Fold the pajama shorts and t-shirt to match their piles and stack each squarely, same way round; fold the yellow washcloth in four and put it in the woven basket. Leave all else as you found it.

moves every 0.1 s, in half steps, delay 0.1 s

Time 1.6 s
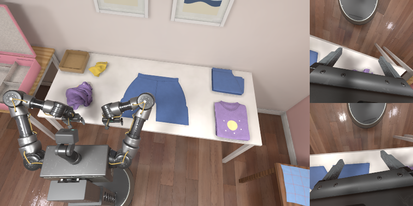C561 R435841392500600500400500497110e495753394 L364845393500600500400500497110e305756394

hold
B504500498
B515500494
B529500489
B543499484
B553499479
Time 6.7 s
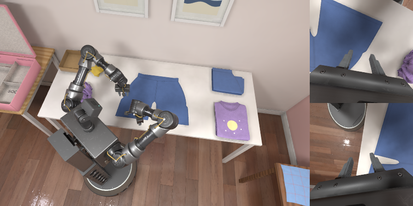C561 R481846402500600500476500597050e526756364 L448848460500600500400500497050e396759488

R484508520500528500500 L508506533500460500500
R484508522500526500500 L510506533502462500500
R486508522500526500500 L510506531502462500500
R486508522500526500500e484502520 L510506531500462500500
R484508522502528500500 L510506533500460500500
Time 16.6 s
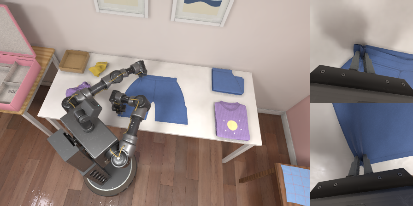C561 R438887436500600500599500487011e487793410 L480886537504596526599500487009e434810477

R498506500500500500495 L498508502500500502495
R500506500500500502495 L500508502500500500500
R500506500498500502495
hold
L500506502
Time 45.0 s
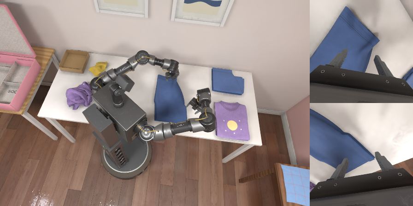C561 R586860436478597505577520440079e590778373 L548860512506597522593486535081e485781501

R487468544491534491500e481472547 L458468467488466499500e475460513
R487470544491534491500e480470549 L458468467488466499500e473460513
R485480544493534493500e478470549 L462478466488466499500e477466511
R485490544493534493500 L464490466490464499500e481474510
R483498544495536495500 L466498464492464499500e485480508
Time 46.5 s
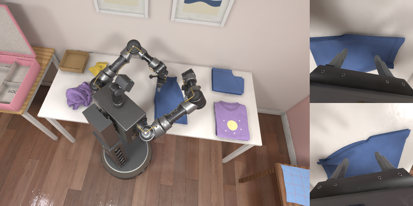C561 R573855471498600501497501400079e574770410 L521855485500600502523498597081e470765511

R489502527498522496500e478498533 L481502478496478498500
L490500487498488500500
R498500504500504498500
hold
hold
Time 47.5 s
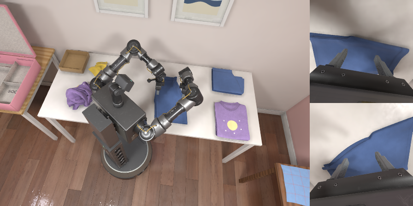C561 R572860473500600500487500401079e573773414 L519861480500600500513500599081e472770512

R496568482 L508568481
R494570483 L508570479
R496568482 L506570479
R496564482 L506566481e523544491
R496554484 L504554485e519534490
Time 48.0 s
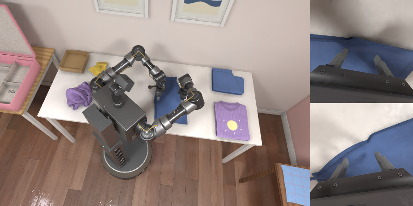C561 R571876470500600500487500401079e576782413 L521876476500600500513500599081e477780511

R497540490 L505538487
R499520494 L501520494
L500508496
R500500500
hold
hold
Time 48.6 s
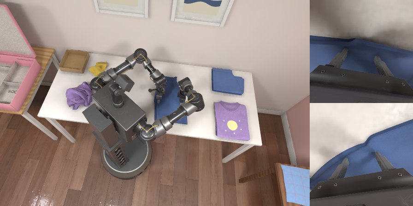C561 R571883468500600500487500401079e578787412 L522883474500600500513500599081e480786509

L500500500
R500502500 L500502500
R500504500 L500504500
R500506500 L500506500
R500508500 L500508500
R498508500 L500508500
R498508500 L500508500
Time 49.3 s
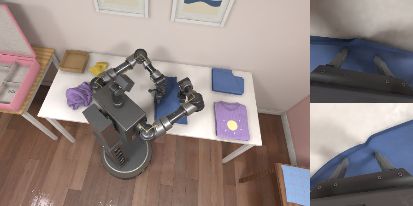C561 R571884468500600500487500401079e578788413 L522884474500600500513500599081e481787509

R500508500 L500508500
R500508500498502500500e496498504 L498508500
R500508500 L498508500
R500508500 L500508500
R500510498 L500508500
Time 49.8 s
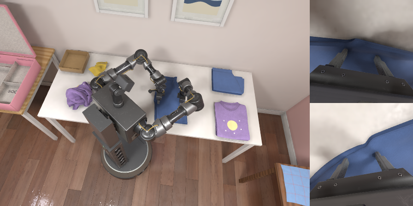C561 R571886468500600499486499401079e578789414 L522886474500600500513500599081e481789509

R500508498 L500508498
R500500500 L500500500
hold
R500500500 L500500500
hold
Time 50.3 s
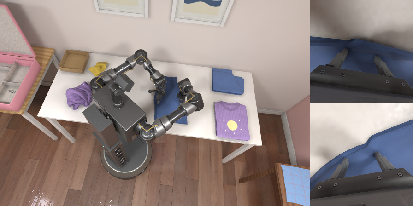C561 R571886468500600500486500401079e578789414 L522886474500600500513500599081e481789509

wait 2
R500502500 L500502500
R500504500 L500504500
hold
R500506500 L500504500
hold
L500506500
L500506500498500500500
hold
R500506500
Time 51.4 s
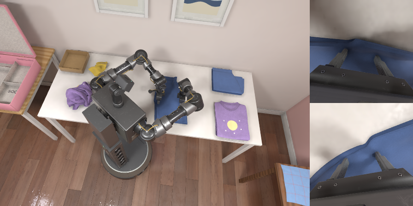C561 R571887468500600500486500401080e578789414 L522887474500600500513500599081e481789510

hold
hold
R500506500500500500490 L500506500500500500490
R500506500500500500490 L500506500500500500490
R500506500500500500490 L500506500500500500490
R502508500500500500490 L500506500500500500490
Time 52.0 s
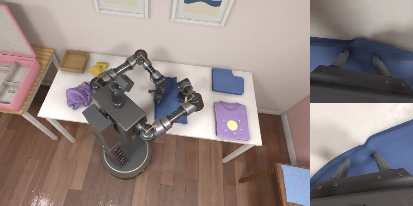C561 R570887468500600500486500401070e578789414 L522887474500600500513500599071e481789510

R502508500500500500490 L500504500500500500490
R500506500498500500490 L500506500498500500490
R500506500498500500490 L500506502498500500490
R500508500500500500490 L500506502500500500490
R502508500500500500490 L500506502500500500490
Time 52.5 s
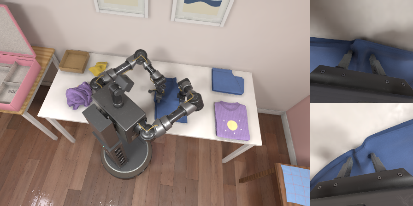C561 R570887468500600500486500401051e578789414 L522887474501600500513500599044e481789510

R502506498500500500490 L500506500500500502490
R502508498500500500490 L500506500500500502490
R502508500500500500490 L500506500500500500490
R502506500500500500490 L500506500500500500490
R502506500498500500490 L500506502500500500490
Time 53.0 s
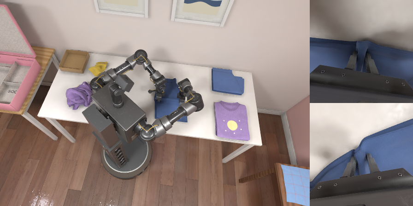C561 R570887468500600500486500401027e578789413 L521887473501600500513500599025e481789510

R500508500498500500490 L500506502500500500490
R500508502500500500490 L500506504500500500491
R500508500500500500491 L500506504500500500491
R502508500500500500492 L500508504500500502493
R502508500500500500493 L500506504500500502493
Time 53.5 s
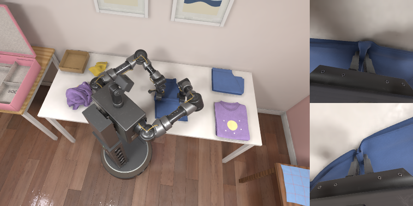C561 R570887468500600500486500401013e578789414 L521887473501600500513500599013e481789510

R502508500500500500493 L500506504500500500493
R502508500500500500494 L500508504500500500500
R502508500498500500494
L500506504
hold
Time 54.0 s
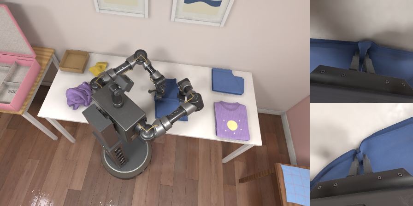C561 R570886468500600500486500401011e578789414 L521887473500600499513501599013e481789510

R504508498500500500500
hold
hold
R502508500
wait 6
R502494498 L500494504
